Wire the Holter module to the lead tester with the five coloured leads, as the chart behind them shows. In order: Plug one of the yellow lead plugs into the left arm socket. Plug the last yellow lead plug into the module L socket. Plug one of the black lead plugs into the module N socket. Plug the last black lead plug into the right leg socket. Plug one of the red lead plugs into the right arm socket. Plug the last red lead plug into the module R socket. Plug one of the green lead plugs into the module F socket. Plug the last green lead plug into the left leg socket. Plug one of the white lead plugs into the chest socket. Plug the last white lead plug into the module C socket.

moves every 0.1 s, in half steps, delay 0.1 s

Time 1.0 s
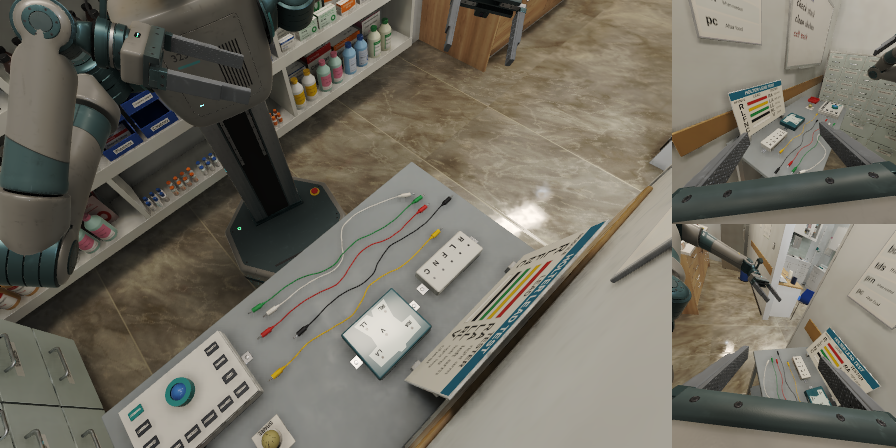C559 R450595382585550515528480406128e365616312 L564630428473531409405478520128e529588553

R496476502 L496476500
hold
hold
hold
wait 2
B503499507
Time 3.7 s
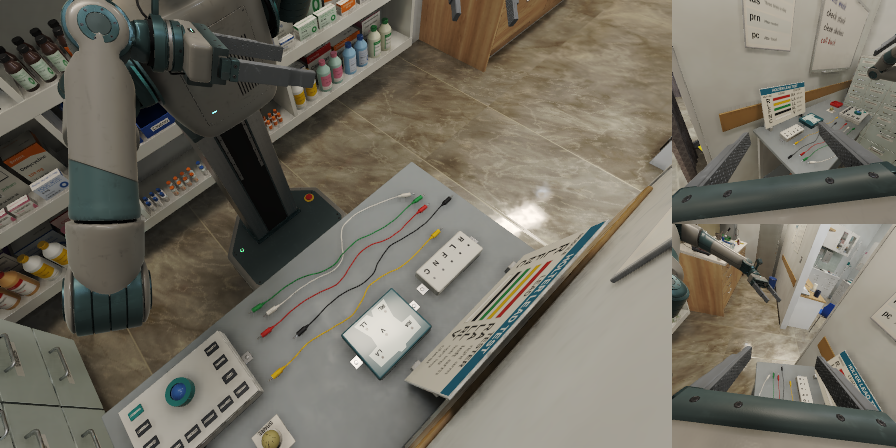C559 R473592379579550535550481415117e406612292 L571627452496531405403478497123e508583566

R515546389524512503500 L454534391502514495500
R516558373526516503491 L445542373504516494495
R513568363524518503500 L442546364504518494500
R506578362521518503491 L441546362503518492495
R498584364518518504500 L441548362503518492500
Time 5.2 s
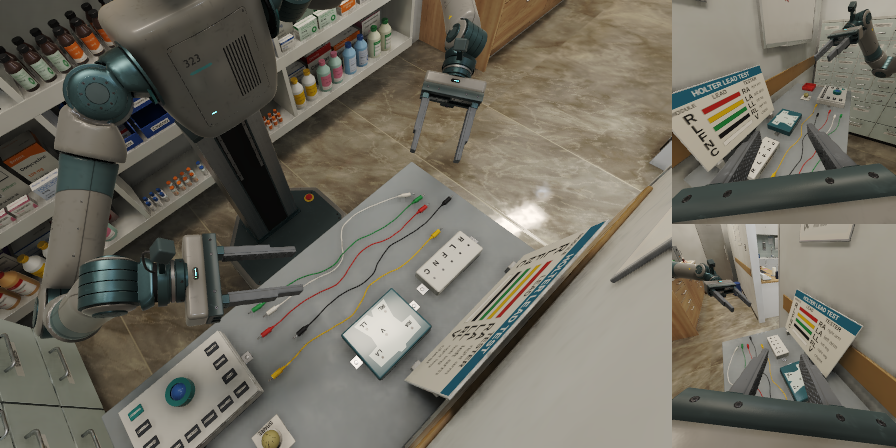C559 R466641307585548523521511403057e343661304 L534656377467540414406489531084e554627520

R409598405491514509492 L391554392503520492494
R402596409489512510500 L394556393503520492500
R397590413488512508494 L394556393504520491494
R399582421487510509500 L395556394504520491500
R407570431488510508500 L393556395504520491494
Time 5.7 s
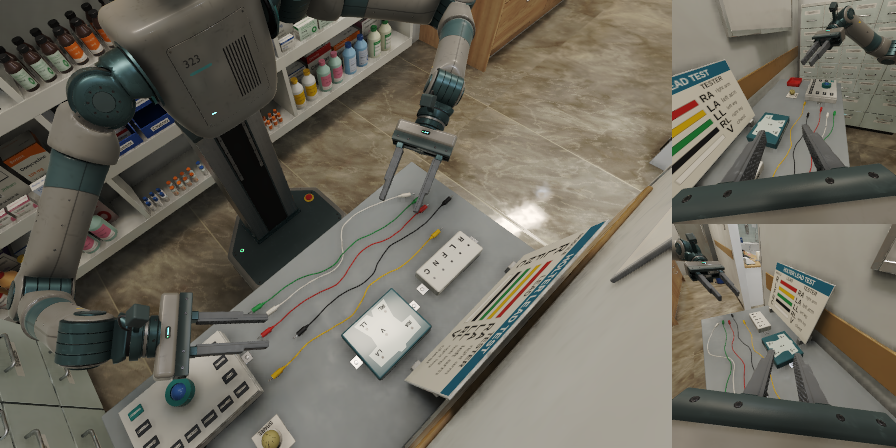C559 R448661288584553513511507401035e324662314 L513667354458544421411493544066e560641491

R426552448490506507500 L393554395503520492500e478550343
R448536464492504506500 L395556394505520493494
R470518481 L395556394505520493500
R486508494496502502500 L395556394504520491494
L396556396503520492500
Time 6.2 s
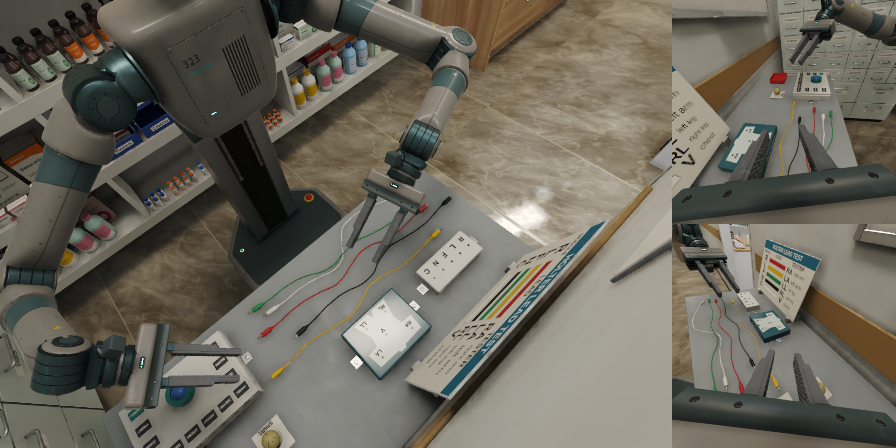C559 R434672277582557506507500400035e313660319 L492679332449549429418496557054e556652459

L396556396503520492494
L396554396503518492500e429518356
L396554396503518492494
L399556399503518492500
L403556401503518492500
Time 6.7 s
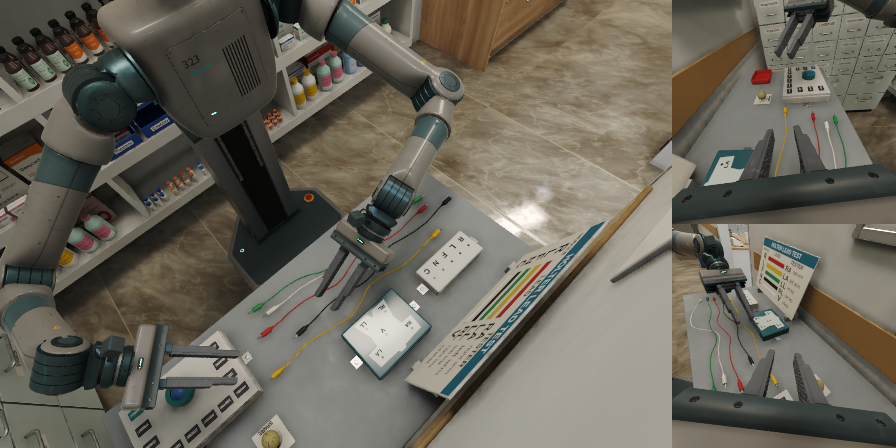C559 R434672276582557505506500400035e313660320 L471691309442553439427499568036e544658429

L413558412504516494500
L423558424502512495500
L442558444
L458552461499502498497
L474540475
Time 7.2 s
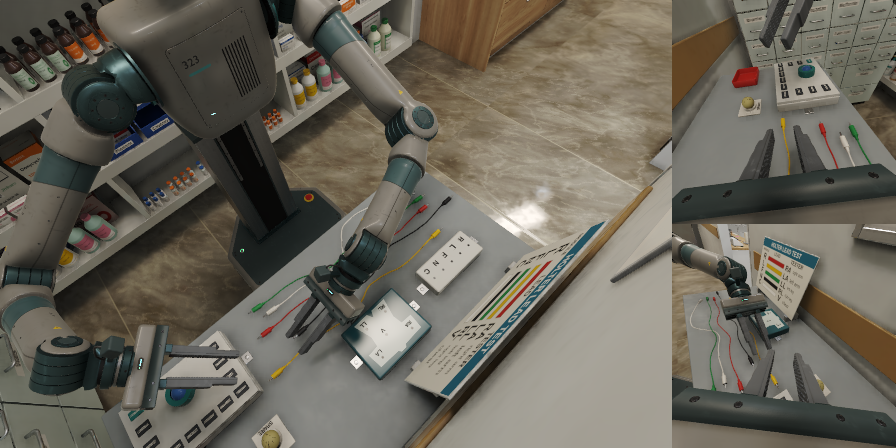C559 R434672276582557505506500400035e313660320 L453703291438557447435500576036e525661407

L484528486
hold
hold
L498500501
hold
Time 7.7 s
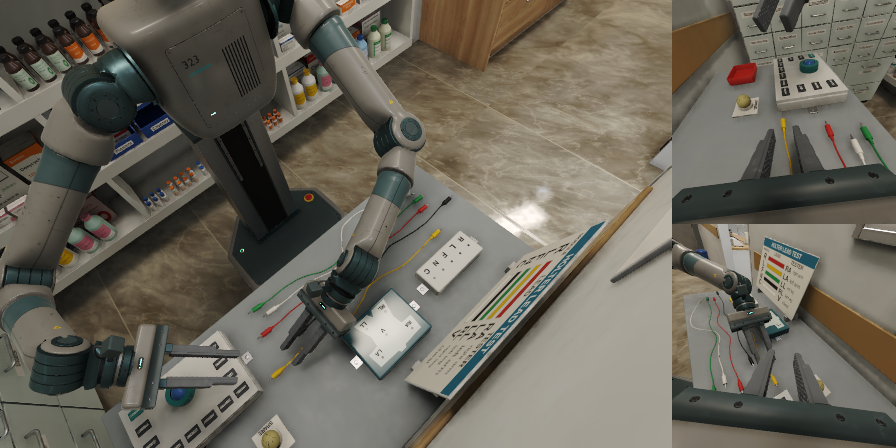C559 R434672276582557505506500400035e313660320 L450709287438557446435500576033e520663404

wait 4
R500496504 L500494504
R501496506
hold
L500496504
hold
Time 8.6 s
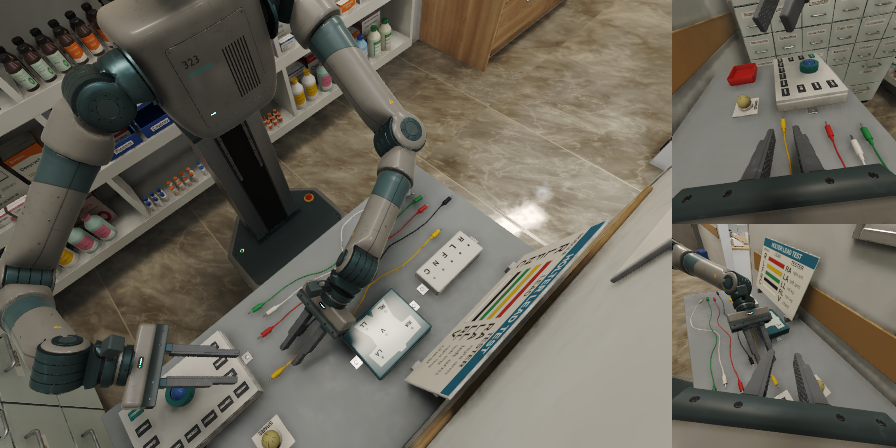C559 R434672277582557505506500400035e313660320 L450709287438557446435500576033e520663404

hold
L494502496500500500496
L485506488500500500489
L472514476500502500500
L463520467
L460524466
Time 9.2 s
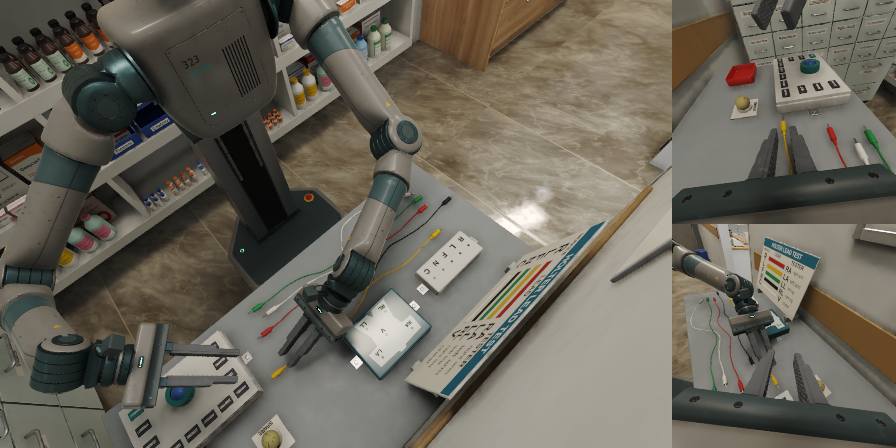C559 R434672277582557505506500400035e313660320 L447710285438557447435500576022e517664402

L462524470
L470520477
L478514484
hold
L495502498
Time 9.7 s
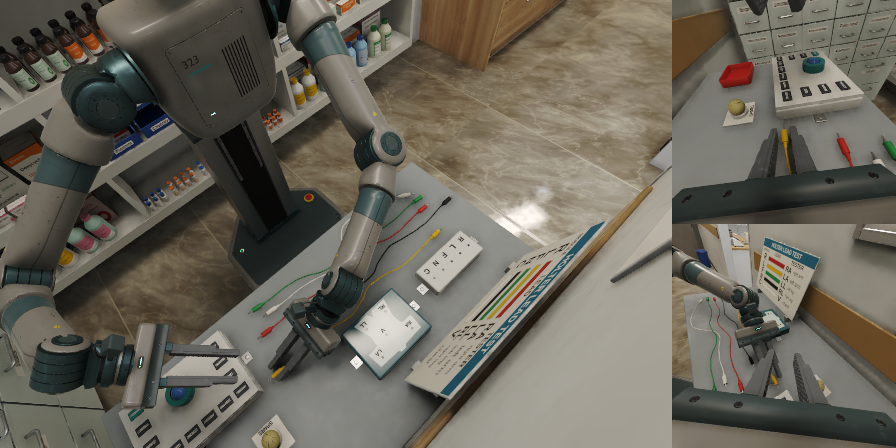C559 R434672277582557505506500400035e313660320 L440715279437557447436500576022e507665396

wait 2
L499498503
hold
L499500503
L499502503
L499506503
L499508503
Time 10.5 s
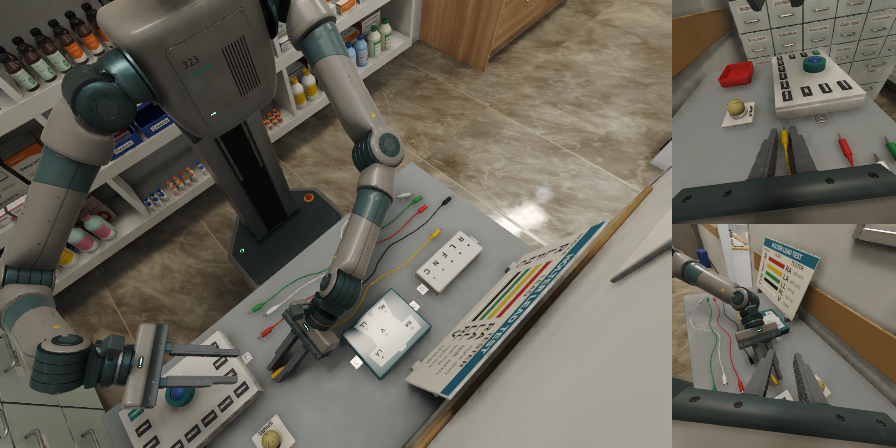C559 R434672277582557505506500400035e313660320 L440716279437557447435500576022e506665396

L500508504
L500508504
L500498504
hold
hold
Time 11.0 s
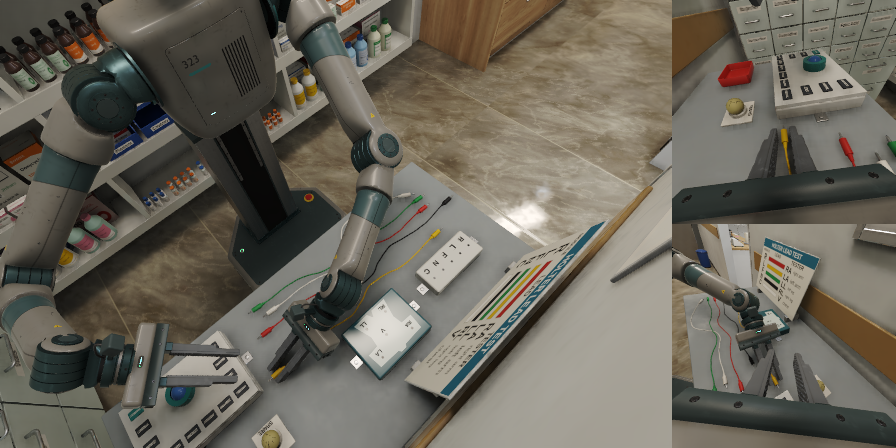C559 R434672277582557505506500400035e313660320 L440717279437557447435500576022e506666396

hold
hold
hold
L502498504
L503500505502502499500
hold
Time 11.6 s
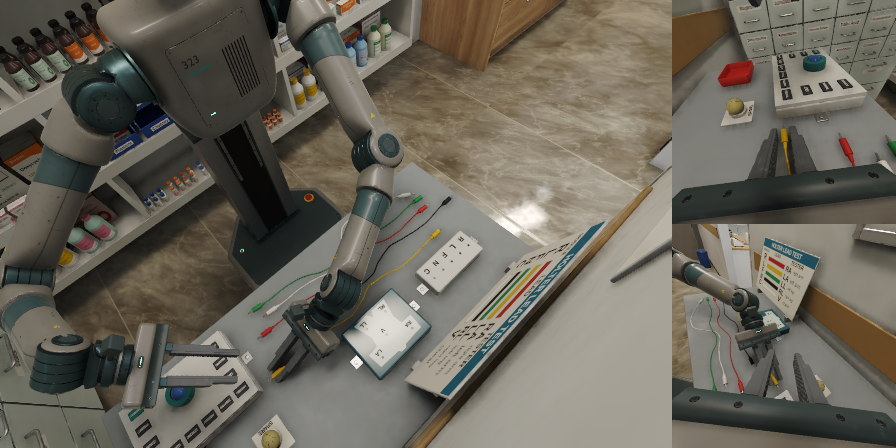C559 R434672277582557505506500400035e313660320 L440717279437557447435500576022e506665396

hold
hold
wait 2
L502500504500500500478
hold
hold
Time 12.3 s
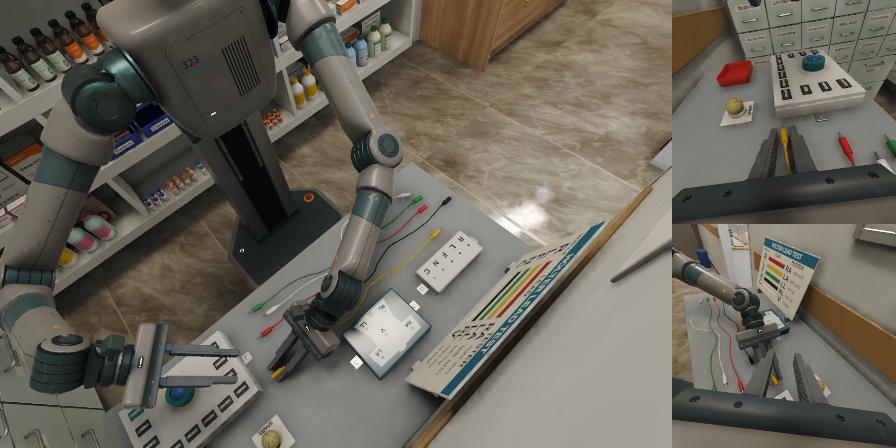C559 R434672277582557505506500400035e313660320 L440716279437557447436500577015e506665396

hold
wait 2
L503490505500500496500
L506478508500504491500
L511452512499510485500
L517430516500516478500
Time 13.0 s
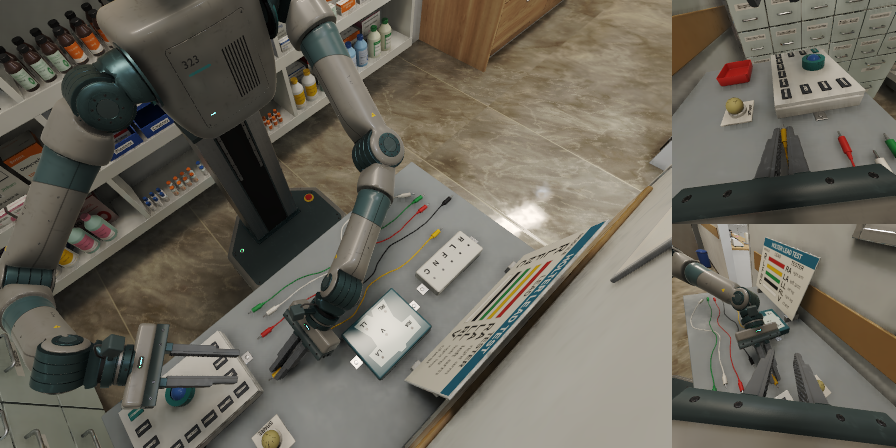C559 R434672277582557505506500400035e313660320 L441716279438558448436501577011e507664396

L527422518498522470500
L537426519498526461500
L548444520498532452500
L561460518497536445500
L568474519497540441500
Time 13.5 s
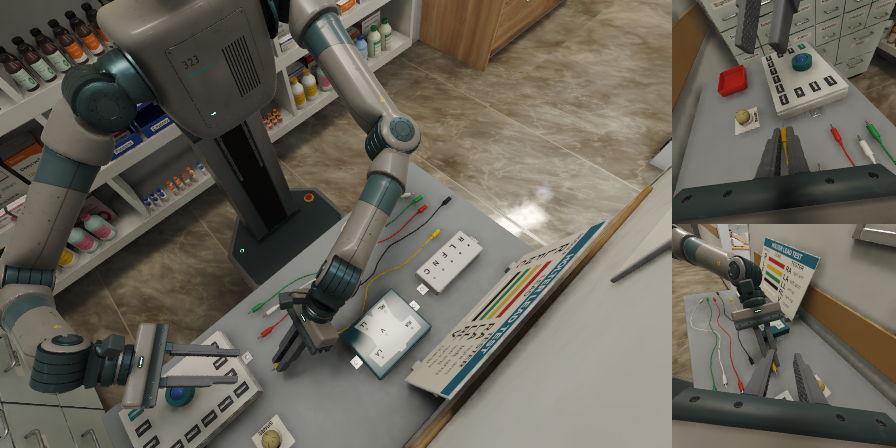C559 R434672277582557505506500400035e313660320 L446703282445571456450515585011e515649391

L574480518498542438500
L578482516498542438500
L580484516498542438500
L580484516498542438500
L581482515497542437500
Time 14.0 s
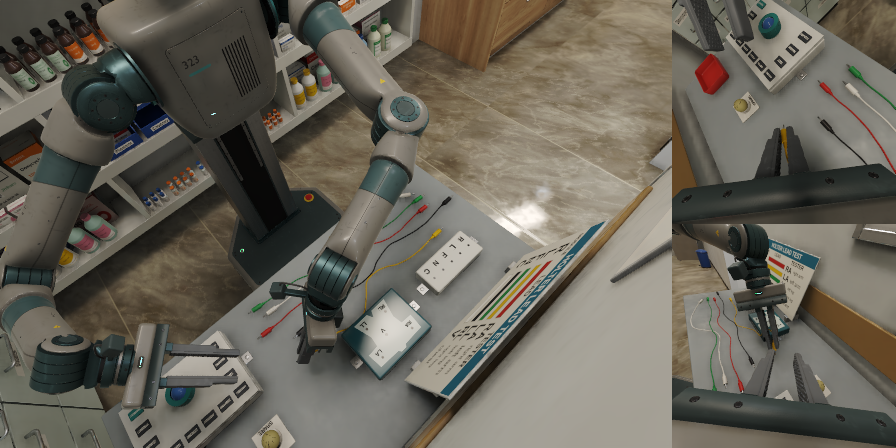C559 R434672277582557505506500400035e313660320 L461699285468589467486530594011e517632386

L581480513497542437500
L582478512497542437500
L581478510497540437500
L581476510497540437500
L579476509497540437500
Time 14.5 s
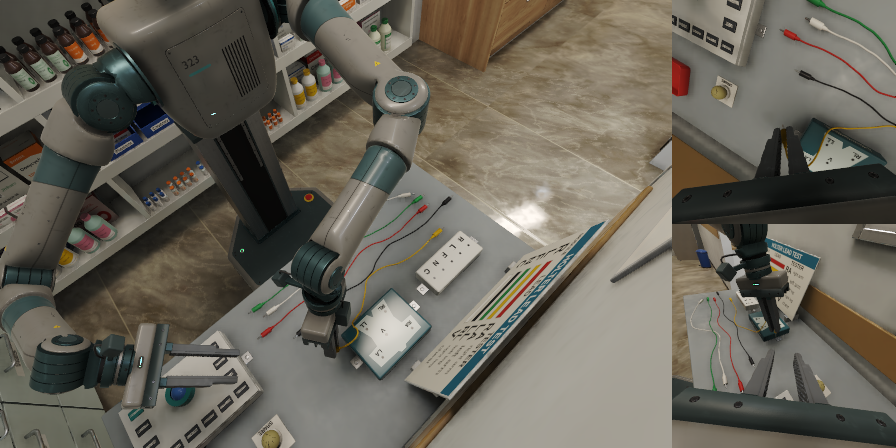C559 R434672277582557505506500400035e313660320 L477696288500595470528529592011e516619383

L579476509498542438500
L578478508496540439500
L575482507498538443500
L566502502498532452500
L553524498499524462500
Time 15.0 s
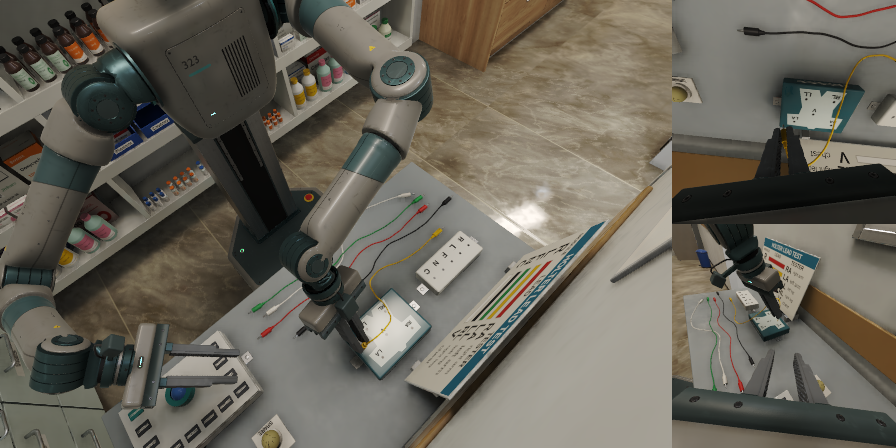C559 R434672277582557505506500400035e313660320 L493692289531588464562511578011e517609383

L537546493499516476500
L523554493
L513546495
L506530499
L503514501
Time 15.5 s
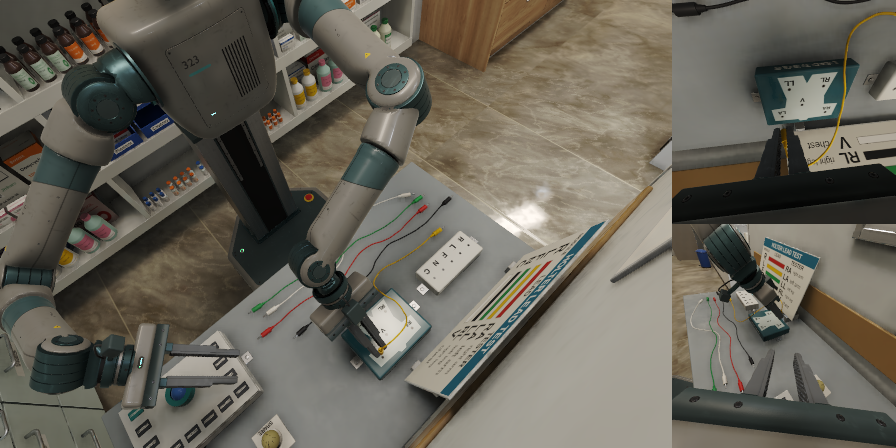C559 R434672277582557505506500400035e313660320 L501700288541582460571499570011e515612382

hold
L499500503
hold
hold
hold
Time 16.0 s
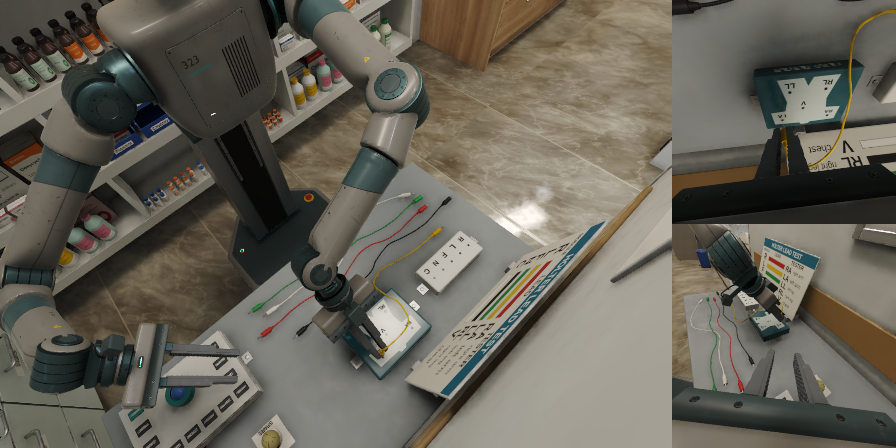C559 R434672277582557505506500400035e313660320 L501702287541582459571499570011e515613382

hold
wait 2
L499500503
L499506503
L499510503
L499512503
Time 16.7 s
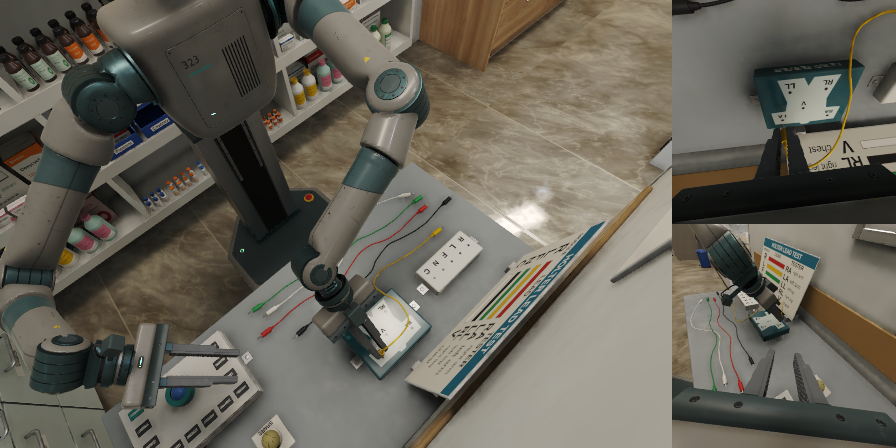C559 R434672277582557505506500400035e313660320 L501702287541582459571499570011e515614382

L501512502
L502510499
L504510498
L504510498
L503512501
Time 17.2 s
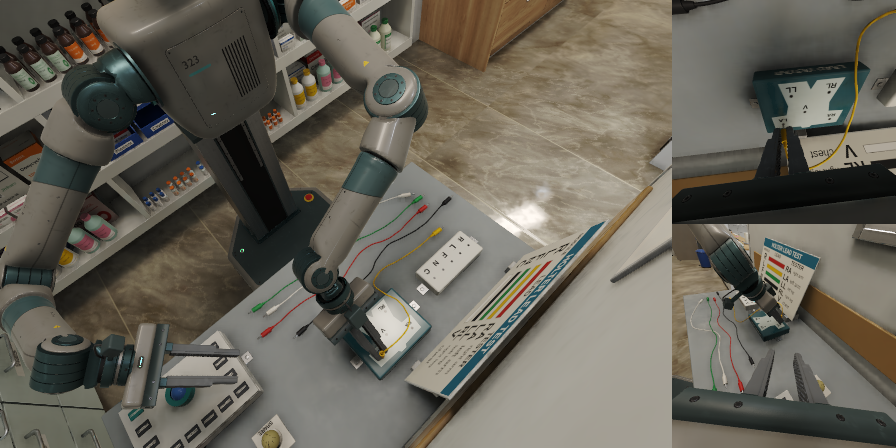C559 R434672277582557505506500400035e313660320 L501705287541582459571499570011e514616381

L500512504
L500514504
L500516504
L500518504
L500518504
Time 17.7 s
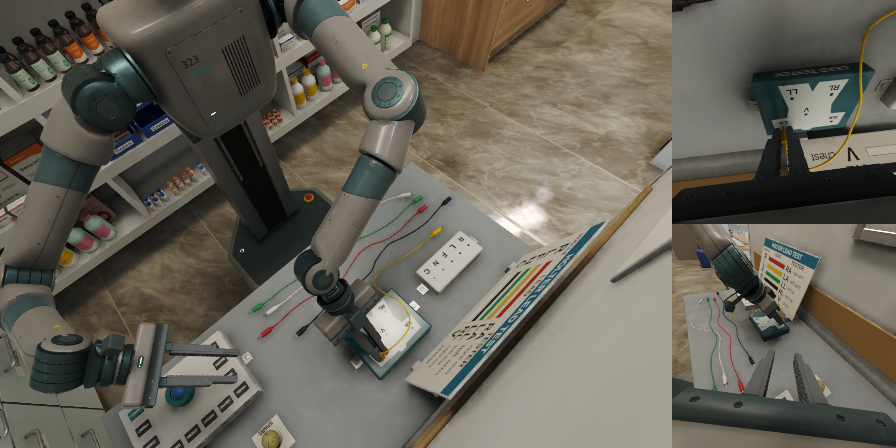C559 R434672277582557505506500400035e313660320 L501707287541581459571499570011e514617381

L500520504
L500520504
hold
hold
hold
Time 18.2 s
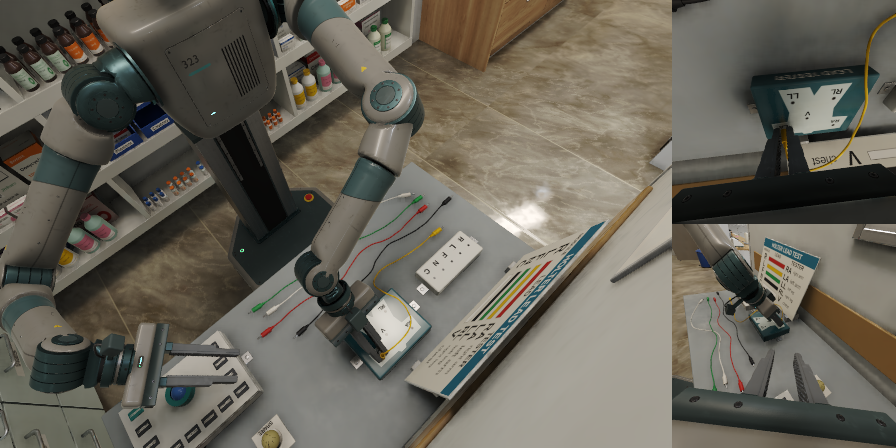C559 R434672277582557505506500400035e313660320 L501709287542581459571499570011e513619381

hold
L499502503
L499496503
L499494503
hold
hold
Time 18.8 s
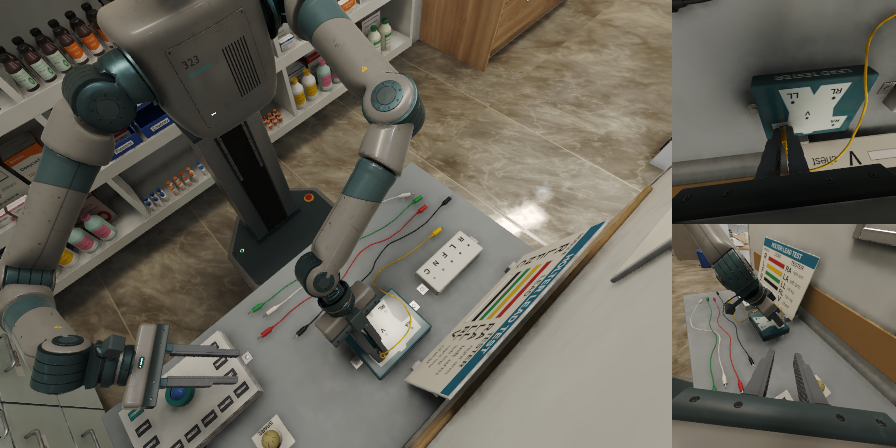C559 R434672276582557505506500400035e313660320 L502709287541582459571499570011e513619381

hold
hold
hold
L499498503498500501510
hold
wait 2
